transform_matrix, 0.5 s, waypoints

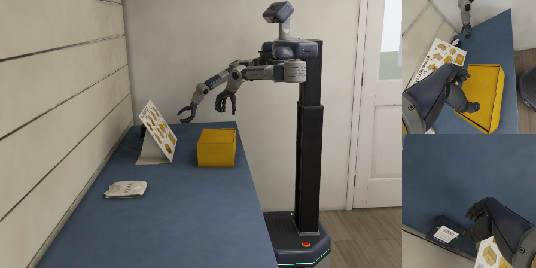R 638 -305 118, 93 0 -36, -36 0 -93, 27, tips 15 26 124, 21 68 125, 4 69 125, -12 69 121, -27 71 109. L 354 198 263, 0 0 -100, -57 82 0, 70, tips 15 -4 124, 21 -90 125, 4 -90 125, -13 -90 122, -28 -91 109. Base. Camera 455 2149 728, 2 -96 -29, -100 -1 -4
right matrix: -0.006 -0.361 0.932 0.638 -1.000 0.003 -0.005 -0.305 -0.001 -0.932 -0.361 0.118; gripper: 0.027; thumb: 0.015 0.026 0.124; index: 0.021 0.068 0.125; middle: 0.004 0.069 0.125; ring: -0.012 0.069 0.121; little: -0.027 0.071 0.109
left matrix: -0.823 -0.569 -0.004 0.354 -0.569 0.823 -0.002 0.198 0.004 0.001 -1.000 0.263; gripper: 0.070; thumb: 0.015 -0.004 0.124; index: 0.021 -0.090 0.125; middle: 0.004 -0.090 0.125; ring: -0.013 -0.090 0.122; little: -0.028 -0.091 0.109
base: 0.000 0.000 0.000

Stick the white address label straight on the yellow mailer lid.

right matrix: -0.006 -0.207 0.978 0.704 -1.000 0.000 -0.006 -0.304 0.002 -0.978 -0.207 0.090; gripper: 0.023; thumb: 0.015 0.031 0.124; index: 0.021 0.065 0.125; middle: 0.004 0.068 0.125; little: -0.027 0.070 0.109
left matrix: -0.822 -0.569 -0.004 0.354 -0.569 0.822 -0.002 0.198 0.004 0.001 -1.000 0.263; gripper: 0.071; index: 0.021 -0.090 0.126; middle: 0.004 -0.089 0.125
